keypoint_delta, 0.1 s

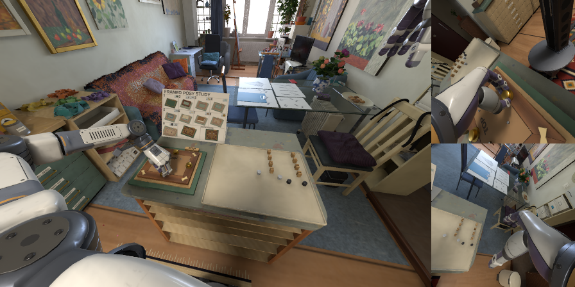R 373 56 339, 0 100 0, 42 0 91, 96, tips 15 -12 123, 21 106 124, 4 106 125, -13 107 122, -28 104 102. L -243 538 412, 0 100 1, -88 0 48, 16, tips 15 -28 124, 24 -59 126, 6 -59 125, -10 -42 56, -22 -41 51. Base. Head 25 41. Camera 599, 0 66 75, 100 0 0

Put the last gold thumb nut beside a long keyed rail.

R499500500 L498500503515500492485500498t500496499i499503499m500503499r500500500l500500500 B500500500
